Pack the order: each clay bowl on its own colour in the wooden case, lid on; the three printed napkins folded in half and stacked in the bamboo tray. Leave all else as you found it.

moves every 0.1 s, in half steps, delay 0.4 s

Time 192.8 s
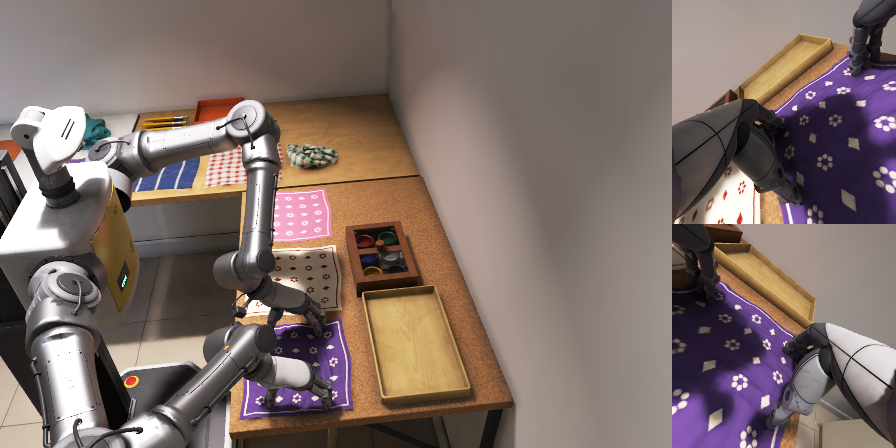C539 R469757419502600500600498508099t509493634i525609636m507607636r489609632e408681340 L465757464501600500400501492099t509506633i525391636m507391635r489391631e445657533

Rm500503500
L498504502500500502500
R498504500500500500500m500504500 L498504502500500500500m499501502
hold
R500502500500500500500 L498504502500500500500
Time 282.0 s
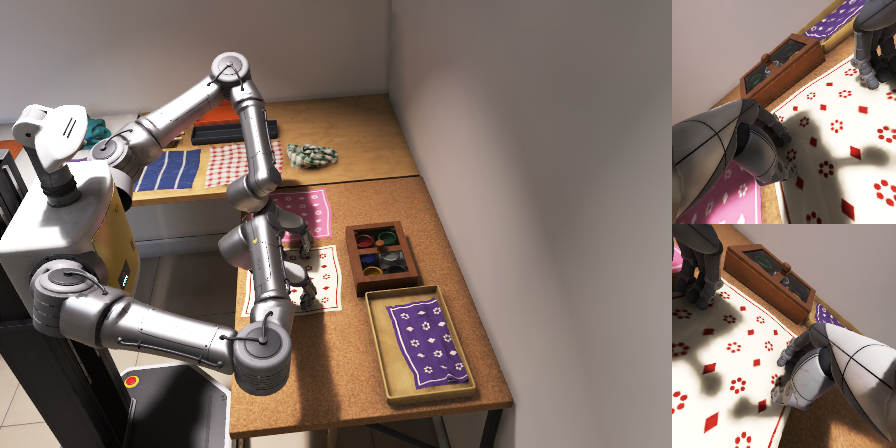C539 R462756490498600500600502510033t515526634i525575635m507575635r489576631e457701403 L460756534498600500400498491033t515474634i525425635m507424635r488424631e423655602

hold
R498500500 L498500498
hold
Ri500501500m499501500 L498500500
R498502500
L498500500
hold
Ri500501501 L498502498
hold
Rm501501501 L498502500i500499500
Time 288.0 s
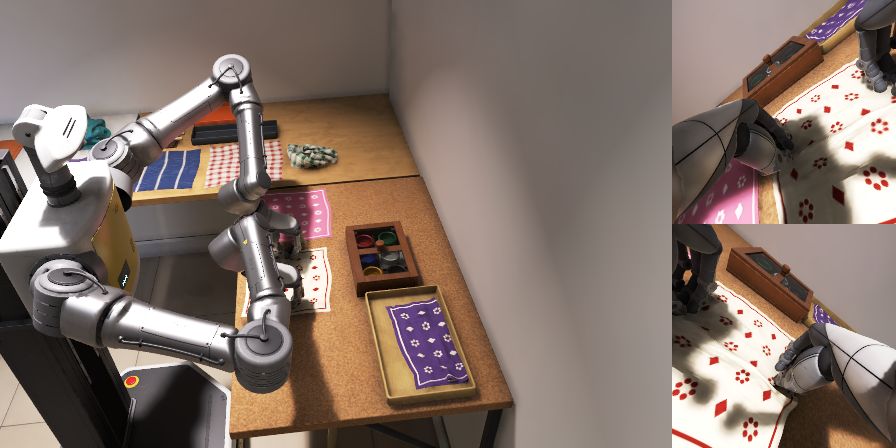C539 R459756490502600500600498509000t518546635i525566636m506555636r489551632e457701404 L456756534502600500400502490000t518454632i525440635m507439635r488442631e423657602

R500482500t500501500i500501500m500502499r500502500 L500486500t499507501i500494501m500496501r500494500
R498482500t500499501i500505500m500505500r500505500 L498484500t499508500i500493500m500493500r500493500
R498482500t499494500i500509500m500509500r500509500 L498486498t498510500i500490500m500490500r500490500
R496484499t499492500i500509500m500509500r500509500 L496486497
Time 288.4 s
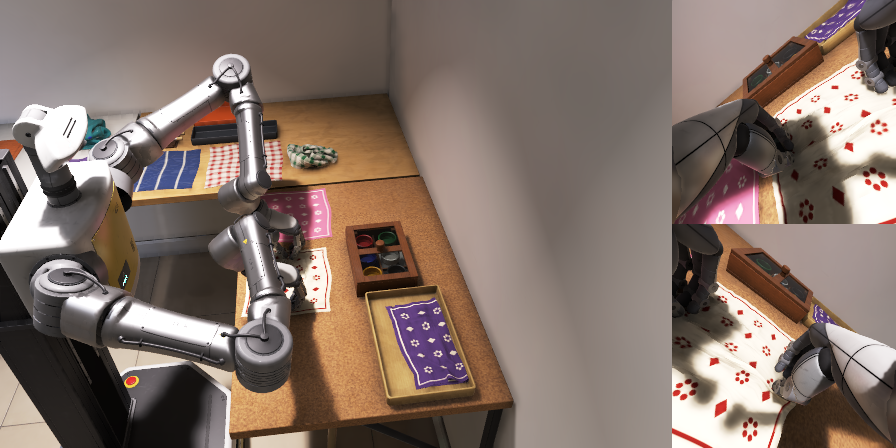C539 R459756490502600500600498509014t516534633i525564635m506564636r489564632e458701404 L457756533502600500400502490005t517459633i525438635m506437635r488438631e423656602

R490488499 L492488499
R484494498e504482503 L488494498
R480500497e503482505 L486498498500500502500
R482504497500500502500e501488504 L486500498
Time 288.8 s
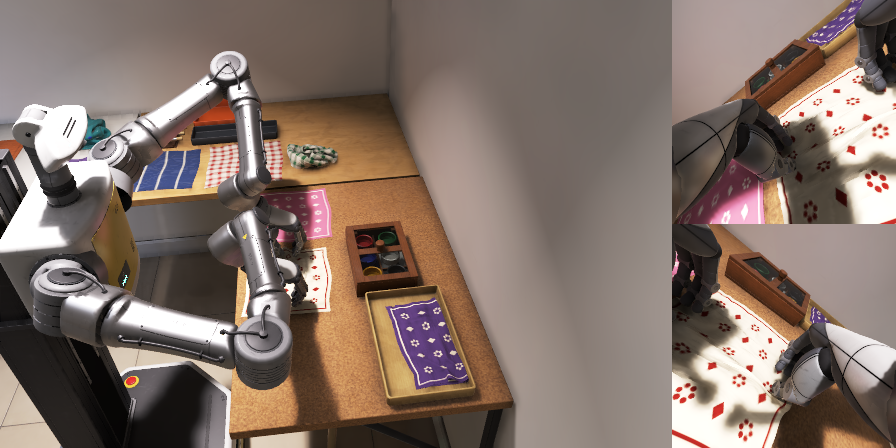C539 R459752490502600500600498509021t516532634i525569635m506569635r489569631e458698404 L457753533502600500400502490023t515469634i525430635m506429635r488429631e422654603

R488508498e502494500 L490504499
R494512497e500502498 L492510497
R496514497e499512496 L496512497
R498512500 L498508500
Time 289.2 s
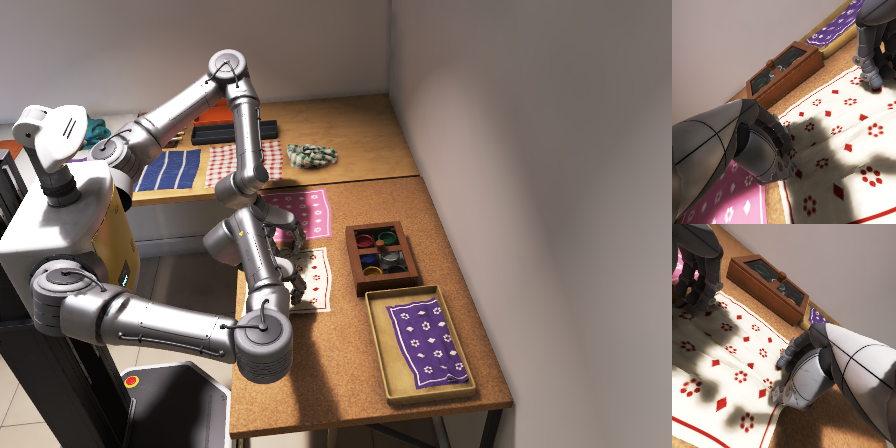C539 R456751489502600500600498509032t515527634i525574635m507575635r489575631e459695405 L455752533501600500400501490031t515473634i525426635m506425636r488425631e421654603

R498510500 L498506500
hold
hold
L498500498
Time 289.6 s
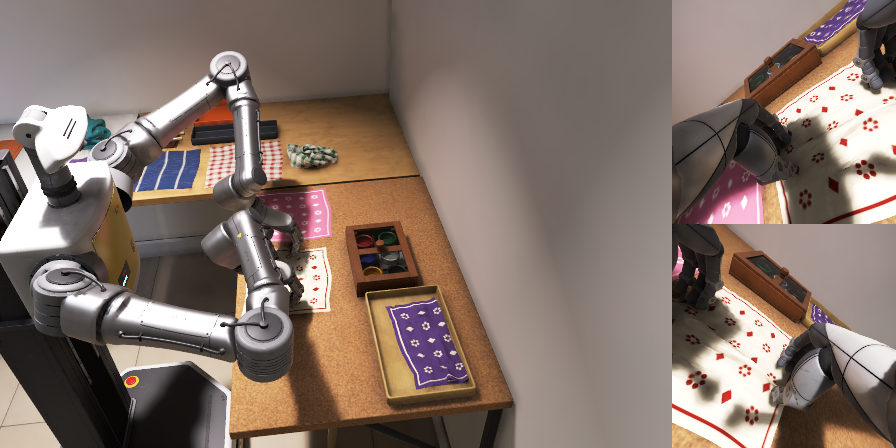C539 R455753489501600500600499509032t515527634i525574635m507575635r489575631e459695405 L453754533501600500400501490031t515473634i525426635m506425636r488425631e422655603

hold
hold
R498502500 L498502500
R498506500 L498504500
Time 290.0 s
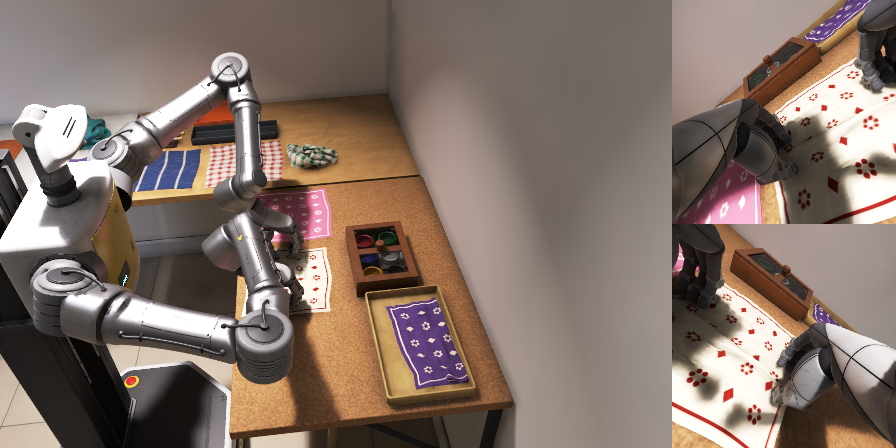C539 R455755489501600500600499509032t515527634i525574635m507575635r489575631e458696406 L453755533501600500400501490031t515473634i525426635m506425636r488425631e422656603

R498506498 L498504500
R498504498 L498502500
hold
R498500500
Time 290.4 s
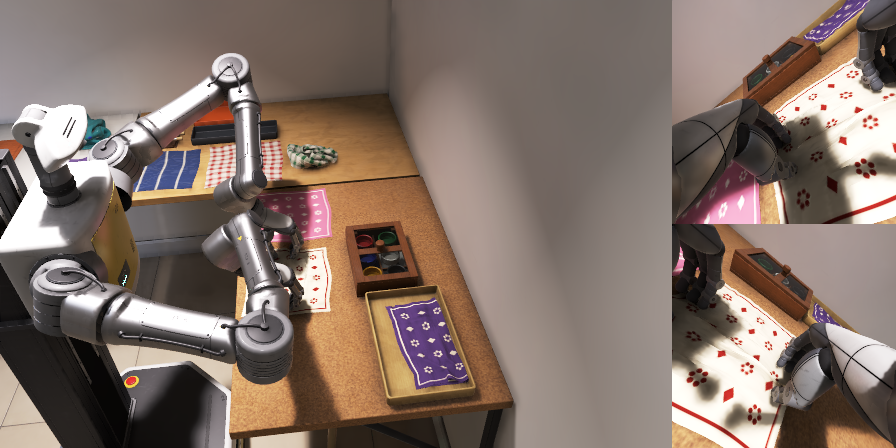C539 R455755489501600500600499509032t515527634i525574635m507575635r489575631e458696406 L453755533501600500400501490031t515473634i525426635m506425636r488425631e423656602

hold
L498500498
hold
R498500500 L498500500
L498500500
R498502500 L498502500
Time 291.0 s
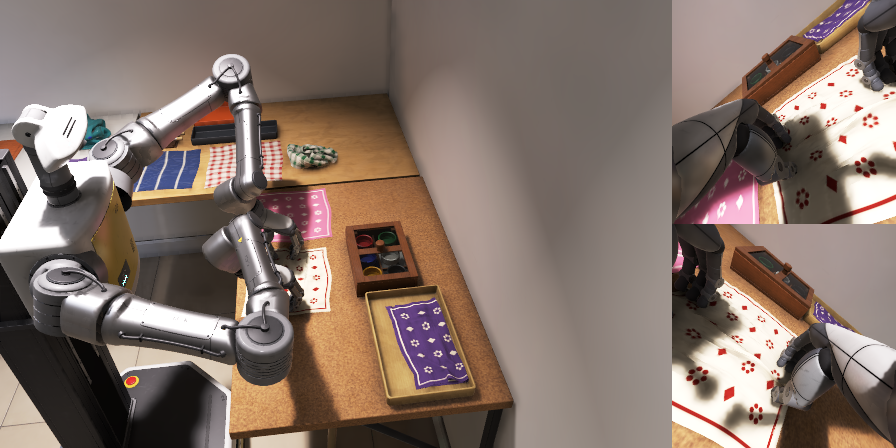C539 R455756489501600500600499509032t515527634i525574635m507575635r489575631e458697405 L453756533501600500400501490031t515473634i525426635m506425636r488425631e423657602

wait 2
Rt500501500i500499500m500499500r500498500 Lt500499500i500502500m500502500r500502500
Rt500502500r500496500 L498504500
R500504500t500506499i500497499r500495500 Lt500498500m500503500
Rt501510498i499495499m500498499 L498502500
R500502500t501510498r500498500 Lt500497500i500502500m500503499r500502500
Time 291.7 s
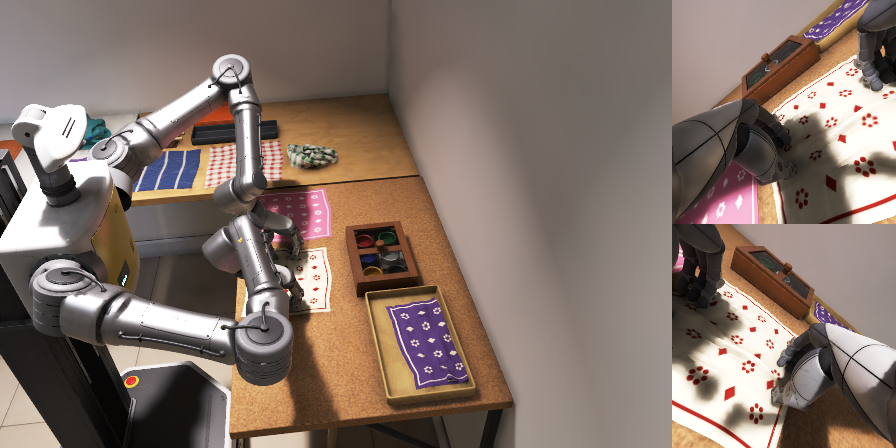C539 R455756489501600500600499509032t515527634i525575635m507575635r489575631e458697406 L453756533501600500400501490031t515473634i525426635m506425636r488425631e423657602

Rt501509499 Lt500497499r500504500
Rt500505499i500498500m500498500r500499500 L500504500t501492498i500504499m500502499r500506500
R498502498t500504499i500498500r500498500 Lt501488497i499505498m500503499
Rt500504499m500498500r500498500 Lt501490498
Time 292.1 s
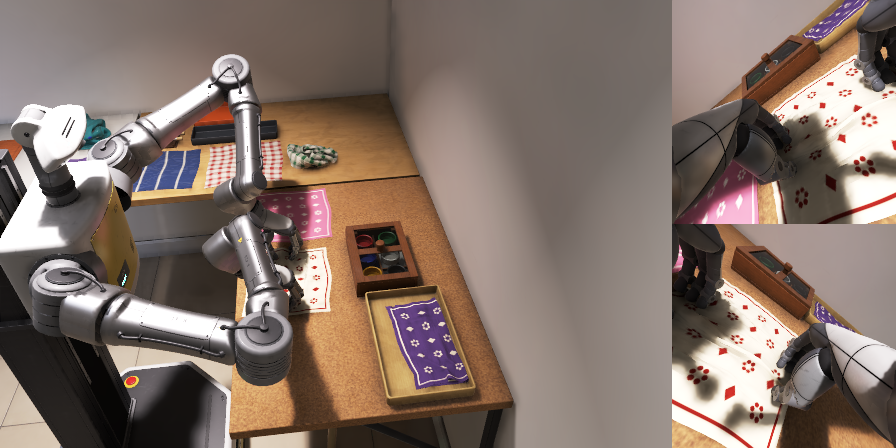C539 R455756489501600500600499510027t515529633i524571634m507573635r489570631e458697405 L453756533501600500400501490028t515472634i525428635m506427636r488427631e423657602

Rt499503500i500498500m500498500r500498500 L498500500t500495499
Rt499502500i500498500 L496500499t499498500i500503500r500501500
Rt499501500i500498500m500498500r500498500 L496502497t499500500
Rt499500500r500498500 Lt499501500r500502500
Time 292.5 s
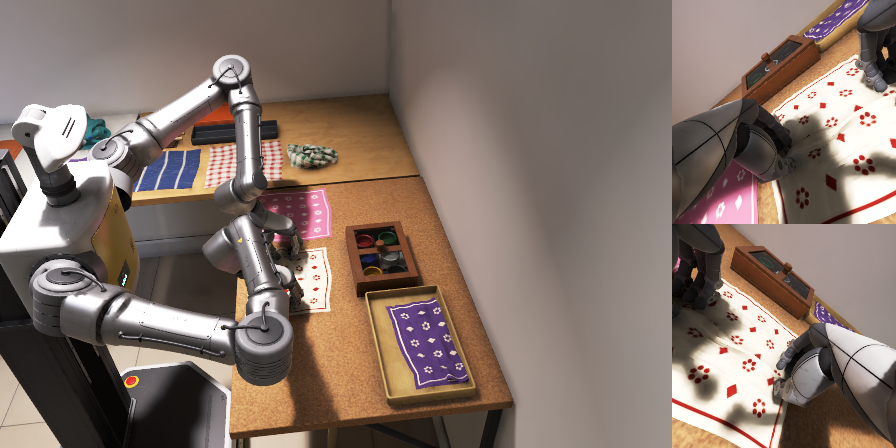C539 R455757489501600500600499509017t517537632i524569634m506571634r489568631e458697405 L454757533501600500400501490016t516464632i524431634m506431634r488433631e423657602

R496504499t499498501i500499500 Lt499502501i500500501m500500501
Rt499499501i500498500r500499500 Lt499501501m500501501
Rt499503499i500496499m500499500r500499500 Lt499497500i500502500
Rt500503499m500498500 L498504500t500496499i500503499m500502500r500502500
Rt500503499r500499500 Lt500495499i500504499m500503500
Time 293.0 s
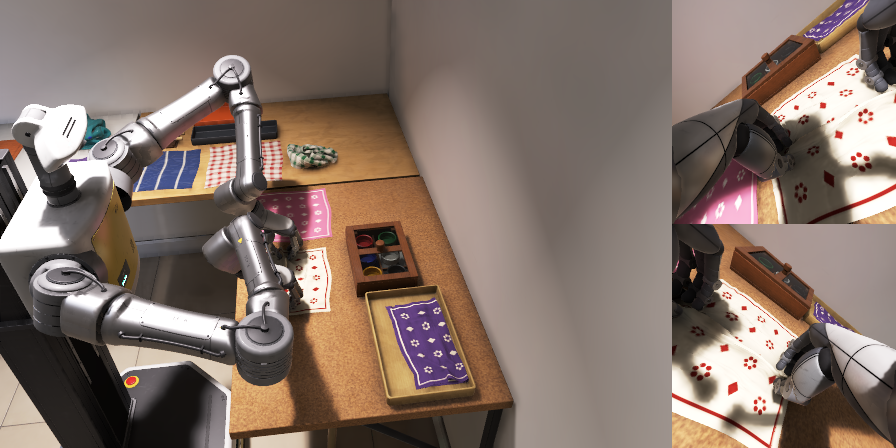C539 R455757489502600500600498509014t517538632i524568635m506568634r489565631e458697405 L454757533501600500400501490013t517462632i524434634m506432634r488435631e423657602

Rt499502499 Lt500496499
Rt499501500i500496500 Lt499497500m500502500r500501500
R494502499t499501500 L494502499t499498500i500503500m500503500r500501500
Rt499501500i500496499 Lt499498500r500502500
Rt499502500i500495499m500499500r500499500 Lt499498499i500503499m500504499
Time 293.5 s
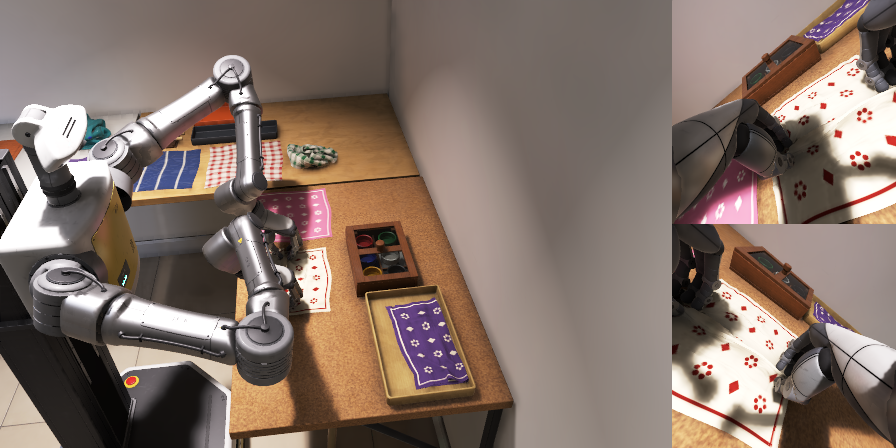C539 R455757489502600500600498509010t517541632i524567634m506567634r489564631e458697406 L454757533502600500400502490009t517459632i524435634m506433634r488437631e423657602

Rt499501500r500498500 Lt499498499i500503499m500504499r500502500
Rt499501500i500495499m500498500 Lt499498499i500503499
Rt499501500 L496504497t499498500m500503500
R496502499t499501500r500499500 Lt499499500
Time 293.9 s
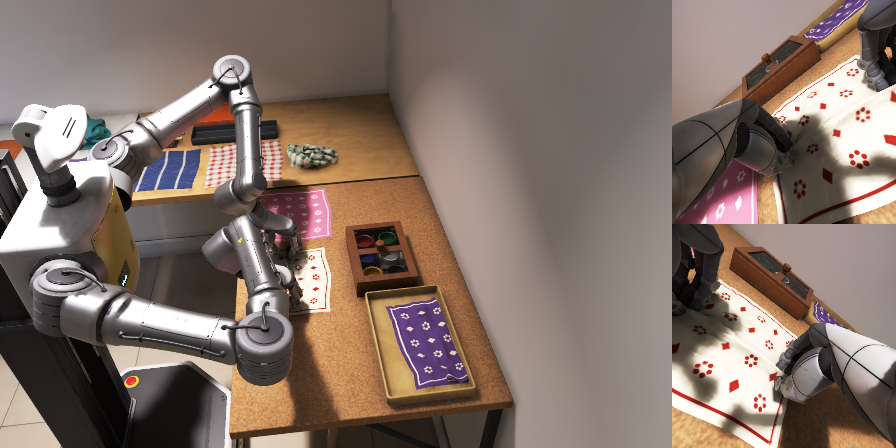C539 R455756489502600500600498509009t517542632i524567635m506566634r489564631e458697406 L454757533502600500400502490005t518457632i524437635m506434635r488438631e423657602

Rt499502500i499495499m500499500 Lt499498500
Rt499502499m500499500r500499500 Lt499498499m500502500r500501500
R496504497t499502499r500499500 Lt499498499i500503500
Rt499501500m500499500r500498500 L496502499t499498499
R496502497t499501500i500497499m500499500 Lt499498500
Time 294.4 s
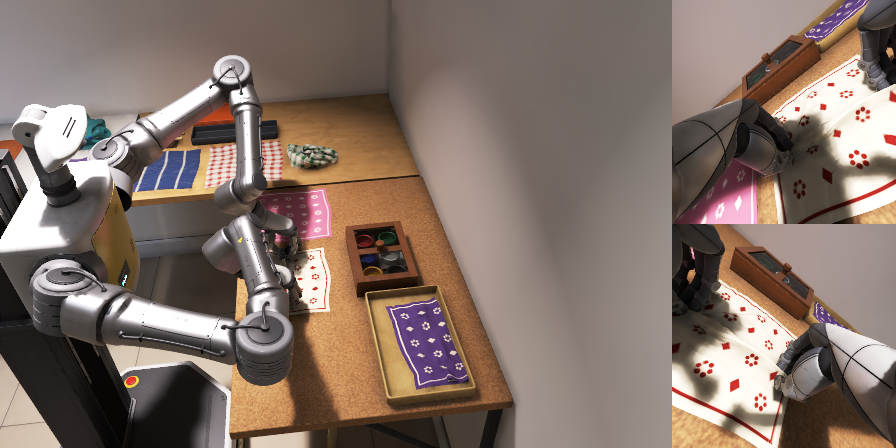C539 R455757489501600500600499509004t518544632i525564634m506564634r489562631e458697406 L454757533502600500400502490002t518456632i524439634m506436634r488440631e423657602

Rt499501500 L496504497t499498500m500502500r500501500
Rt499501500i500496499m500499500 Lt499497499i499503499m500502500
Rt499501500 Lt500497499i499504499r500502500
Rt499501500m500499500 Lt500497499
R496504499t499501500m500499500r500499500 Lt500497499
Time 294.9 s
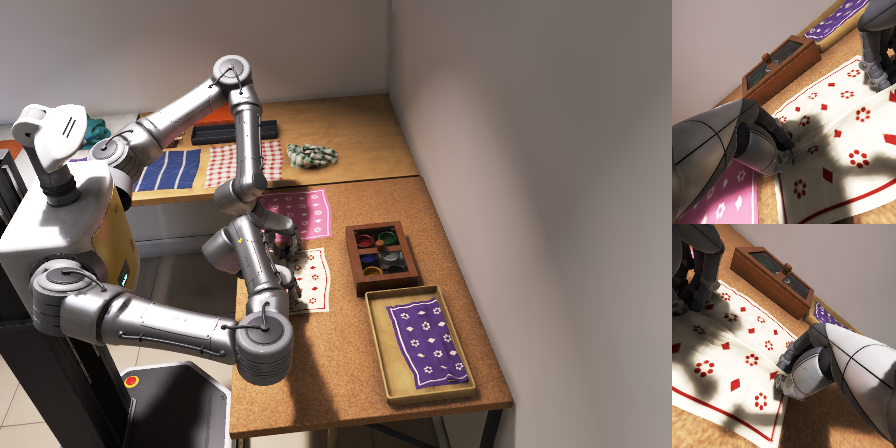C539 R455757489501600500600499509001t518545632i524563634m506563634r489560631e458697406 L454757533502600500400502490000t518455632i525439635m506438634r488441631e423657602

Rt499502500i499496499 Lt500496499m500501500
Rt499502499 Lt500496499
Rt499502499i499495499m500498499 Lt500496499
Rt499502499r500499500 Lt500496499i500505499
R496504497t499502500i500495499 Lt500496499r500501500
Rt499502500m500499500 Lt500496499m500502500
Rt499502500 Lt500495498m500502499
Rt499502499m500499500 Lt500495498i499505498r500501500
Rt499502499i499494498m500498500r500499500 Lt500495498m500502499
Rt499502499 Lt500495498
R496502499t499502499 L494502499t500495499
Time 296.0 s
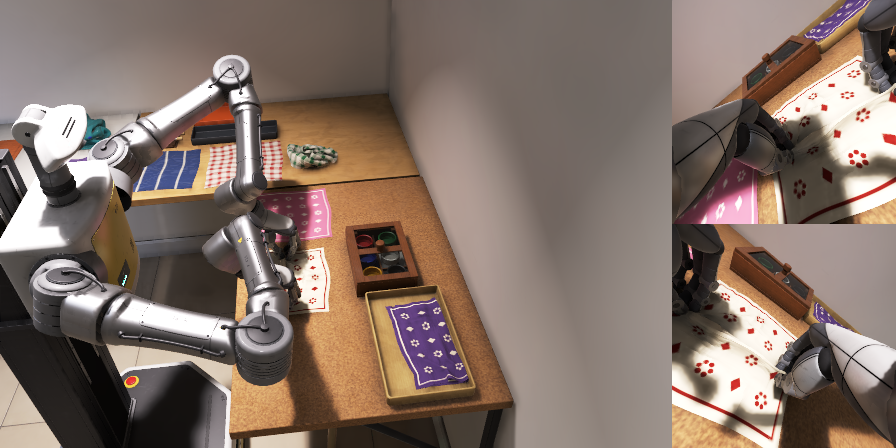C539 R455756489502600500600498509000t518546632i525562635m506561634r489558631e458697405 L454757533502600500401502490000t518455633i524440635m506440635r488444631e423657602

R496498499t499503499 L494498499t500495499
R498492498t499503499 L496490499t500495499
R500484498t500503499 L498482500t500495498
R500476500t500503499 L498478498t500495498
R500474500t500503499 L496476497t500495498i500505499
R500474498t500503499 L496474499t500495498
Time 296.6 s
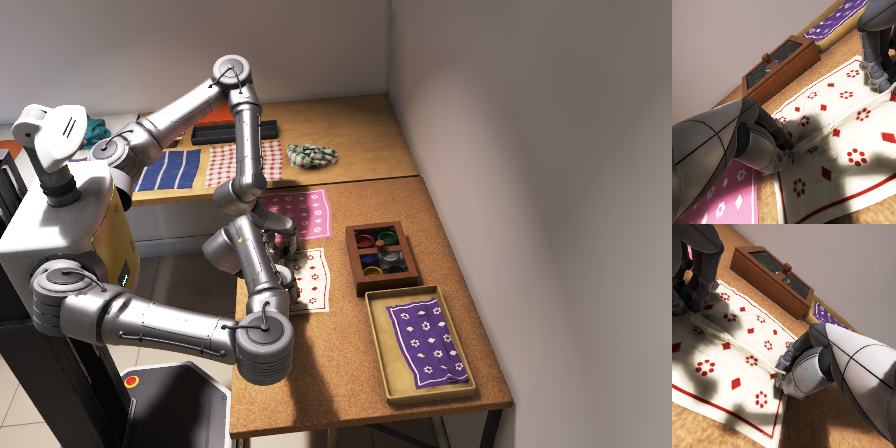C539 R455756489501600500600499509000t518546632i525561635m506560634r489557631e458697406 L453756533501600500400501490000t518455633i524440635m507441635r488445631e423657602

R500476498t500503499 L498474500t500494498
R500478498t500503499 L498478500t500494498
R500480498t500503499 L498480500t500494498
R500486500t500503499 L498486500t500494498
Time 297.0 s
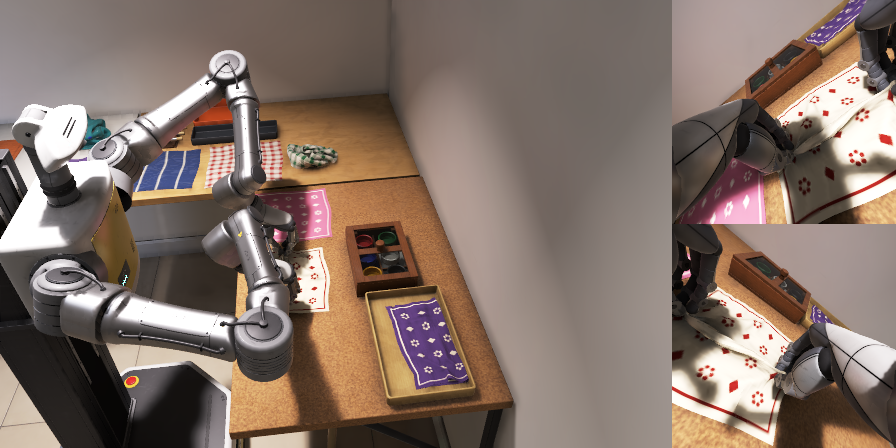C539 R456752489501600500600499509000t518546632i524560635m506560634r489557631e459694405 L453752533501600500400501490000t518455633i525441635m507441635r488445631e421654603

R498492500t500503499 L498492500t500494498
Rt500503499 L498496498t500494498
Rt500503499 Lt500494498
Rt500503499 Lt500494498
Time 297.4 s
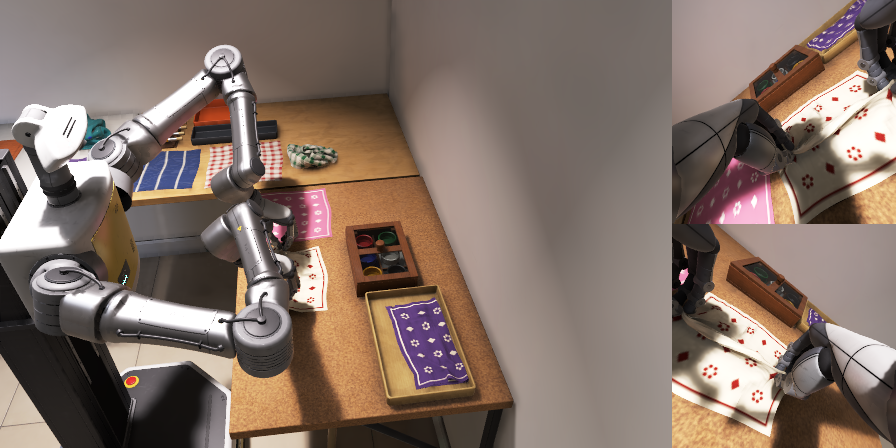C539 R456747489501600500600499509000t518546632i524560635m506559634r489557631e459691405 L453747533501600500400501490000t518456633i525441635m507441634r488445631e419651604

Rt500503499 Lt500494498
R500496498t500503499 L498498500t500494498
R500492498t500503499 L498492500t500494498
R500484500t500503499 L498484500t500494498
R500470500t500503499 L500470500t500494498
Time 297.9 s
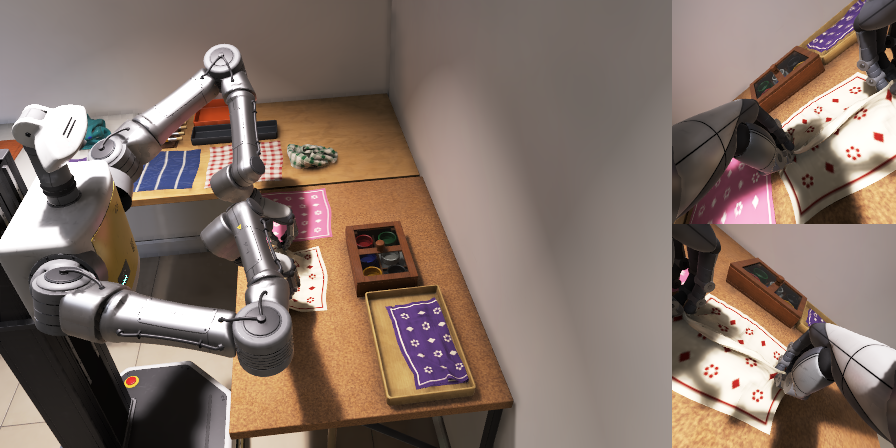C539 R456747489501600500600499509000t518546632i524560635m506560634r489557631e459690405 L453747533501600500400501490000t518456633i525441635m507441634r488445631e419650604

R500458498t500503499 L500458498t500494498
R502448498t500503499 L500448498502502500500t500494498
R504442499t500503499e497438493 L502442498t500494498e473462502
R507440495t500503499e494432489 L503440494t500494498
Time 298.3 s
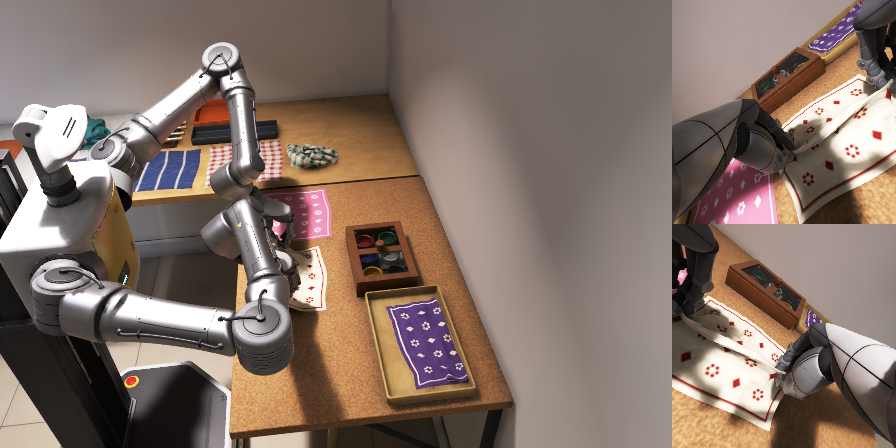C539 R456744489501600500600499509000t518546632i524560635m506559634r489557631e459689405 L453744533501600500400501490000t518456633i525441635m507441634r488445631e418649605

R508442489500500498500t500503499e493456481 L506442489t500494498
R513448480t500503499e488470470 L513446480t500494498
R519454468t500503499 L517454468t500494498
R522464461t500503499 L520466459t500494498
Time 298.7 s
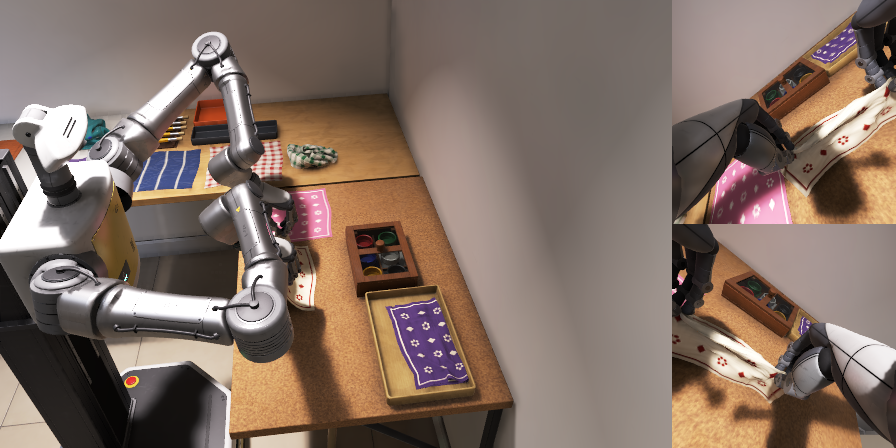C539 R458733489501600500600499509000t518546632i524560635m506559634r489557631e459680404 L454733533501600501400501491000t518456633i525441635m507441634r488445631e413642606

R525472455t500503499 L523472453500500498500t500494498
R525480451t500503499 L523480451t500494498
R526484449t500503499 L526484449t500494498
R526488447t500503499 L526488449t500494498
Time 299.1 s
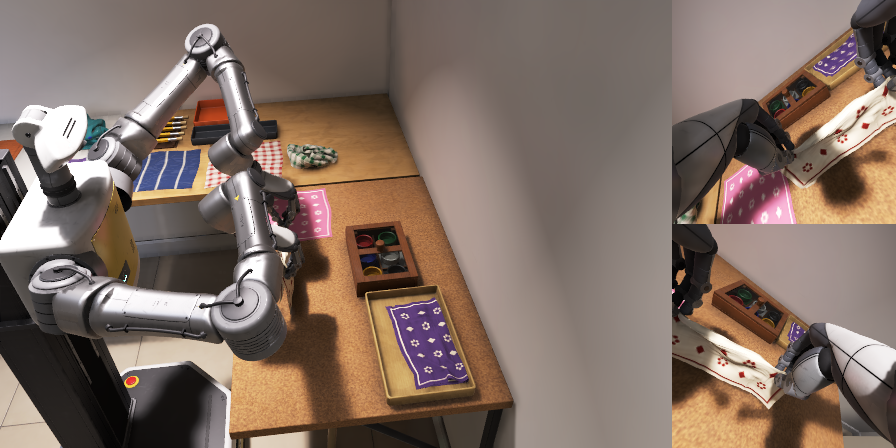C539 R461722484502600500600498509000t518546632i524560635m506559634r489557631e456671398 L457723528501600501400501491000t518456633i525441635m507441634r488445631e410636603

R526490447t500503499 L524488449t500494498
R526490449t500503499 L524490449t500494498e530494450
R526490449t500503499 L524492449t500494498
R526492449t500503499e469514449 L524492447t500494498
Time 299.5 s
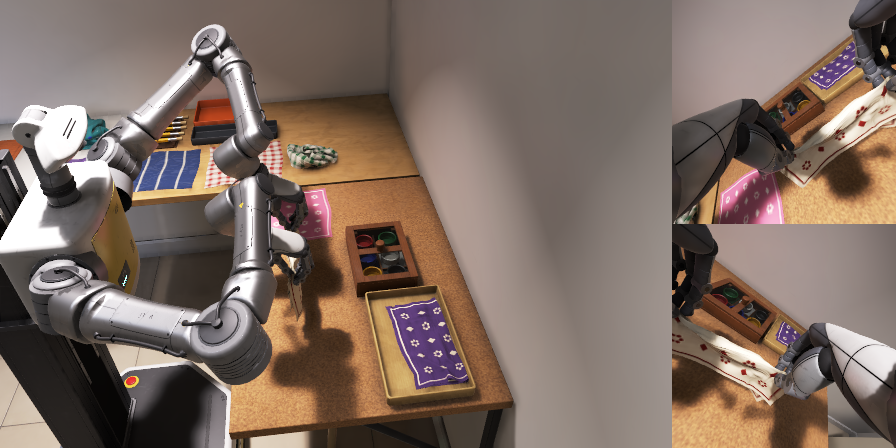C539 R467718474502600500600498510000t518546632i524560635m506559634r489557631e451669386 L463719518501600501400501491000t518456633i525441635m507441634r488445631e417634594

R524496449t500503499e469518451 L524494447t500494498
R524498447t500503499e466512455 L524498449t500494498
R522498447t500503499 L522500449t500494498
R522500449t500503499 L522500449t500494498
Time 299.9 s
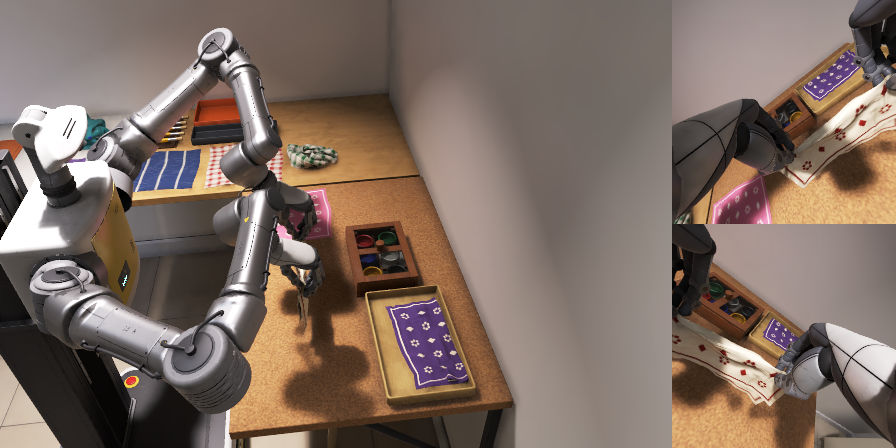C539 R473717462502600500600498509000t518546632i524560635m506559634r489557631e444668374 L469717507501600501400501491000t518456633i525441635m507441634r488445631e424633584

R522500449t500503499 L522500449t500494498
R522500449t500503499 L522502449t500494498
R522500449t500503499 L522502449t500494498
R522502449t500503499 L521500451t500494498
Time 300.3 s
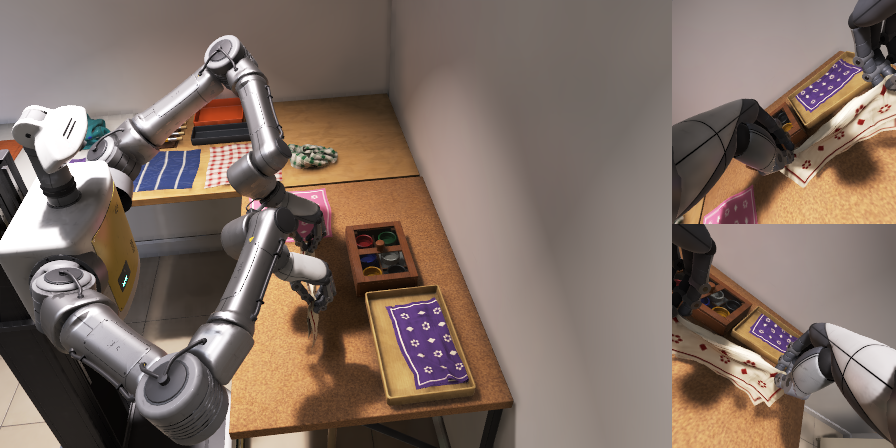C539 R479717451502600500600498509000t518546632i524560635m506559634r489557631e436671364 L475717495501600501400501491000t518456633i525441635m507441634r488445631e429633572

R522502449t500503499 L521500453t500494498
R519500454t500503499 L519500456t500494498
R516498462t500503499 L516500462t500494498
R510498475t500503499 L510500475t500494498
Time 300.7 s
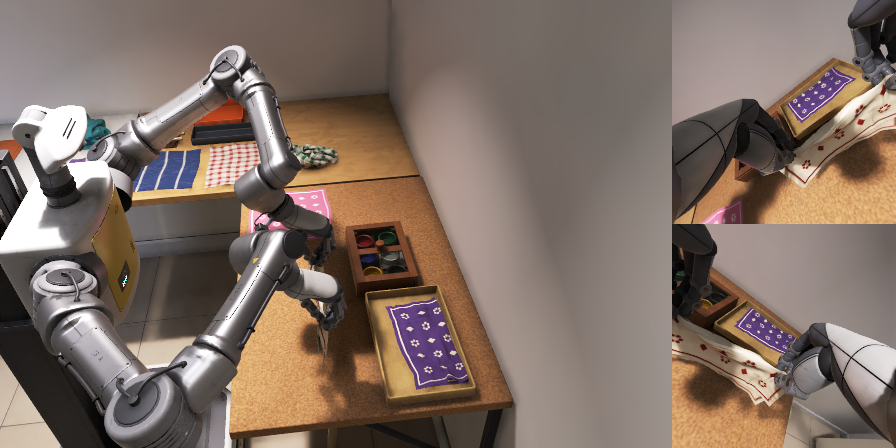C539 R485717439502600500600498509000t518546632i524560635m506559634r489557631e428671355 L480717483501600501400501491000t518456633i525441635m507441634r488445631e434636561

R506498487t500503499 L504500486t500494498
R501498496t500503499 L501498496t500494498
Rt500503499 Lt500494498
Rt500503499 Lt500494498
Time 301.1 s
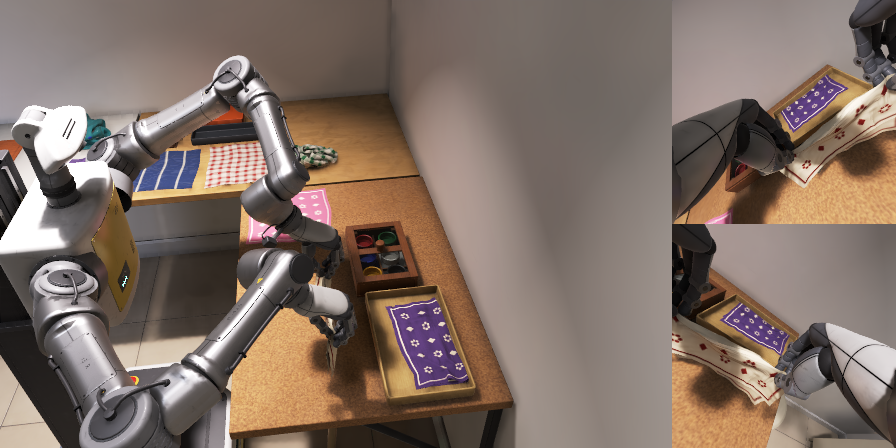C539 R489718429502600500600498509000t518546632i524560635m506559634r489557631e422671350 L484718474501600501400501491000t518456633i525441635m507441634r488445631e437638552

Rt500503499 Lt500494498
Rt500503499 Lt500494498
Rt500503499 Lt500494498
R497498504t500503499 L497498504t500494498
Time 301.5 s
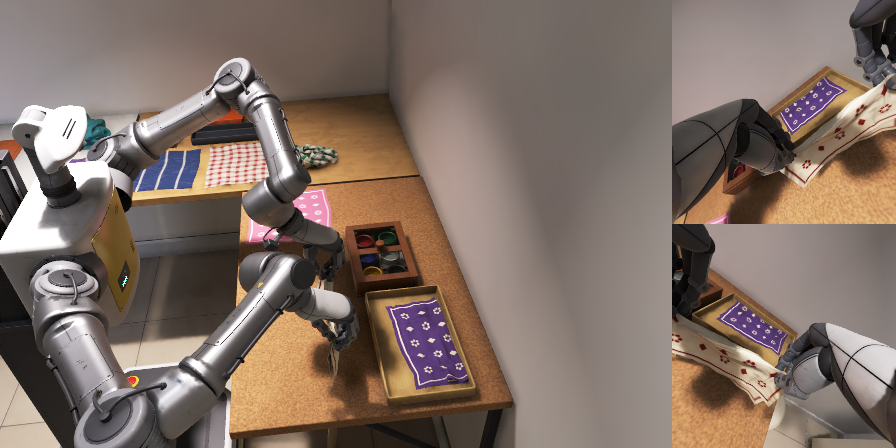C539 R490718428502600500600498509000t518546632i524560635m506559634r489557631e421671349 L485718473501600501400502491000t518456633i525441635m507441634r488445631e438639550

R497498506t500503499 Lt500494498
Rt500503499 Lt500494498
Rt500503499 Lt500494498
Rt500503499 Lt500494498
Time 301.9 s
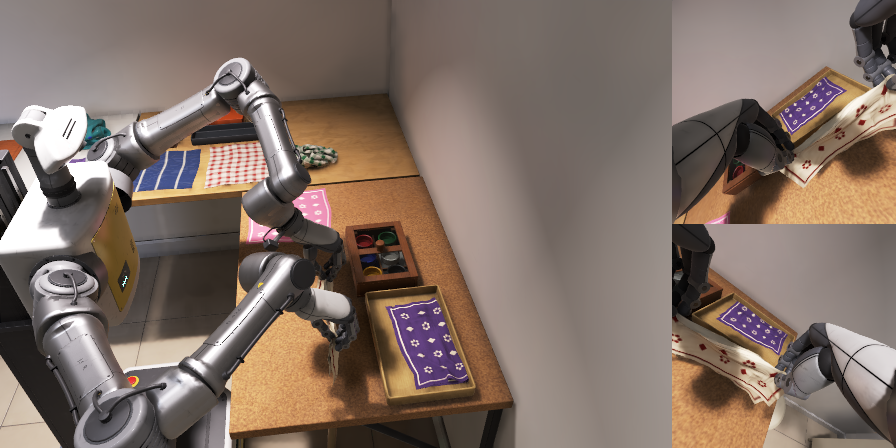C539 R490718428502600500600498509000t518546632i524560635m506559634r489557631e421671349 L485718473502600501400502491000t518456633i525441635m507441634r488445631e438639550

Rt500503499 Lt500494498
Rt500503499 Lt500494498
Rt500503499 Lt500494498
R500498502t500503499 L499500504t500494498
R504500503t500503499 L502502502t500494498
R510504503t500503499 L510504503t500494498
R518508505t500503499 L518508505t500494498
R524510503t500503499 L523510505t500494498
R528512504t500503499 L528512504t500494498
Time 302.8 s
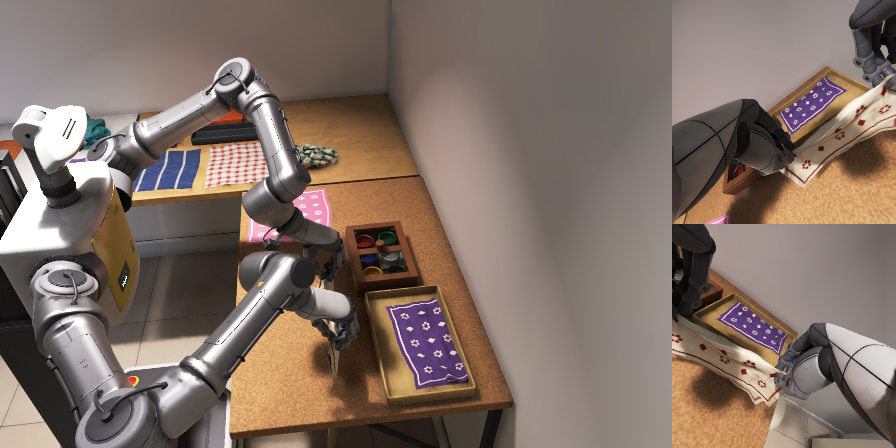C539 R490718428502600500600498509000t518546632i524560635m506559634r489557631e421671349 L485718473502600501400502491000t518456633i525441635m507441634r488445631e438639550

R530512504t500503499 L530514504t500494498
R532512505t500503499 L530514504t500494498
R530514504t500503499 L531512507498500500500t500494498
R530514504t500503499 L531512507t500494498
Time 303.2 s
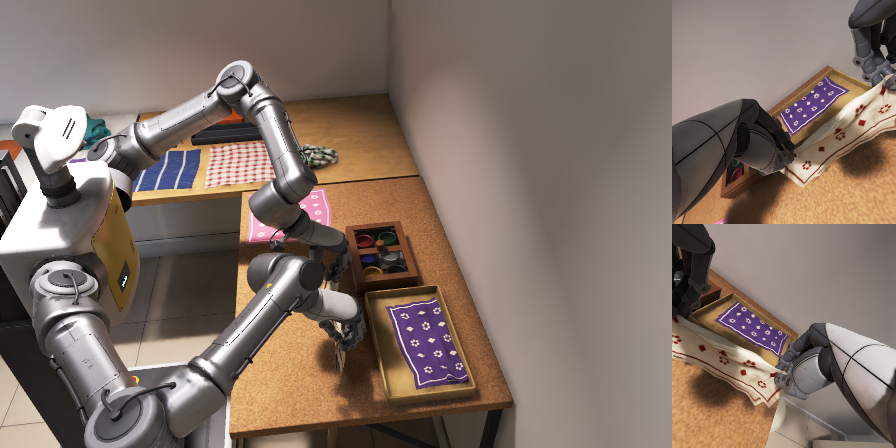C539 R494720429501600500600498509000t518546632i524560635m506559634r489557631e423673351 L489720473501600501400501491000t518456633i525441635m507441634r488445631e439641550

R532510505500502498500t500503499 L530512504498500498500t500494498
R532508505t500503499 L530510504t500494498
R532508505t500503499 L532508505t500494498
R531506507t500503499 L532506505t500494498
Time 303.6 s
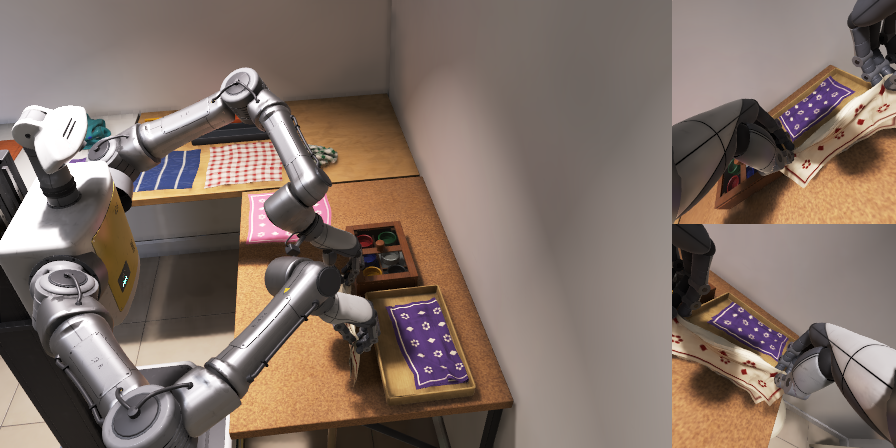C539 R501723430501600500600499509000t518546632i524560635m506559634r489557631e427675354 L496723474501600501400501491000t518456633i525441635m507441634r488445631e441645550

R532504505t500503499 L534506505t500494498
R532504505t500503499 L534504505t500494498
R534506505t500503499 L532504505t500494498
R534506505t500503499 L532506505t500494498
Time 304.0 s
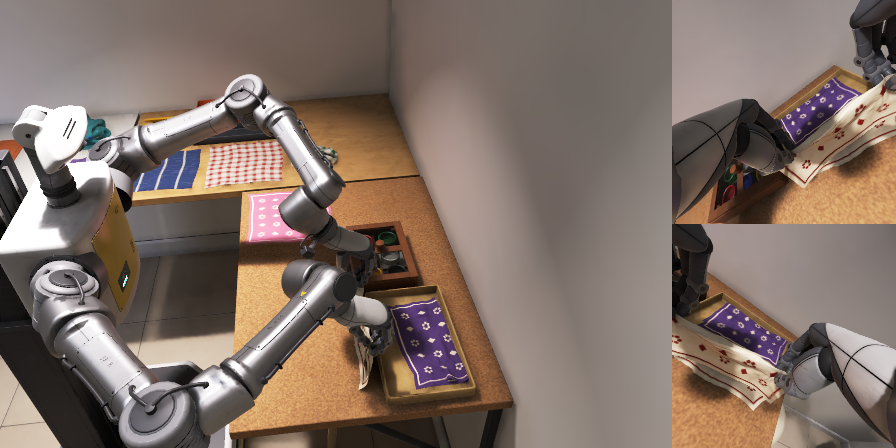C539 R508726430502600501600498509000t518546632i524560635m506559634r489557631e431678357 L503726475502600500400502491000t518456633i525441635m507441634r488445631e443649549

R532508505t500503499 L532510505t500494498
R532510505t500503499 L532510505t500494498
R530512504t500503499 L530512504t500494498
R530512504t500503499 L530514504t500494498
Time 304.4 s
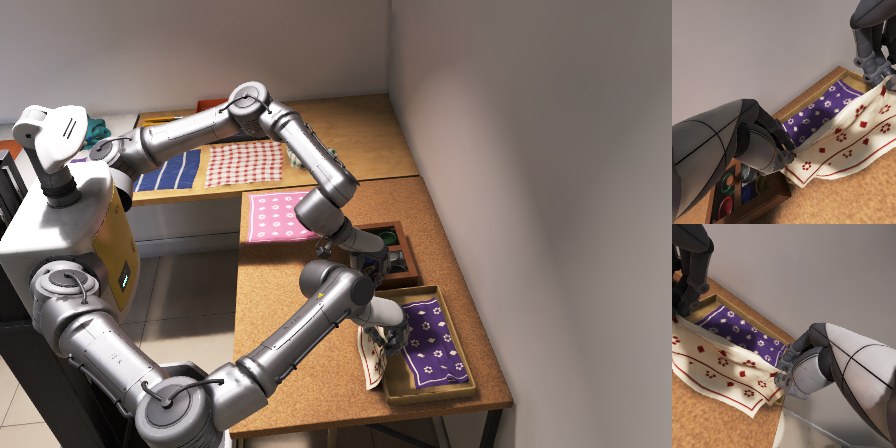C539 R516727431502600501600498509000t518546632i524560635m506559634r489557631e435680360 L511727476501600500400501491000t518456633i525441635m507441634r488445631e444653548

R530514504t500503499 L529516506t500494498
R528516504t500503499 L527516506t500494498
R528516504t500503499 L528516504t500494498
R528516504t500503499 L528516504t500494498
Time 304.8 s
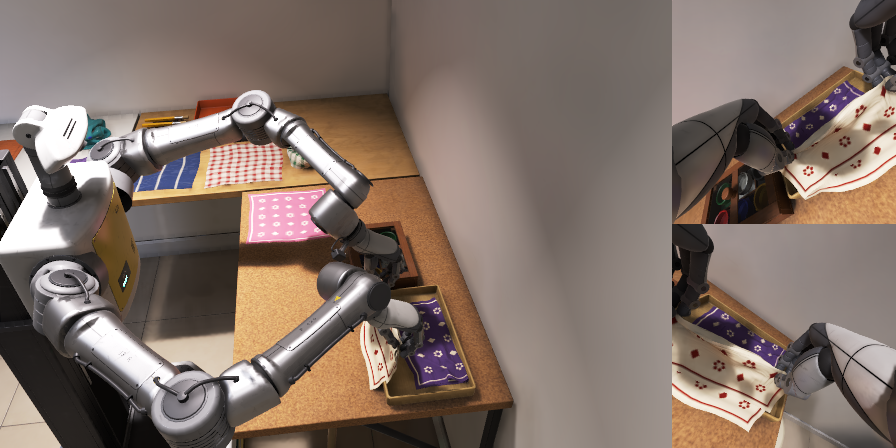C539 R523730432502600501600498509000t518546632i524560635m506559634r489557631e439682364 L519730476501600500400501491000t518456633i525441635m507441634r488445631e446657545

R526518504t500503499 L526518504t500494498
R526520504t500503499 L526520504t500494498
R525520506t500503499 L525520506t500494498
R526520504t500503499 L526520504t500494498
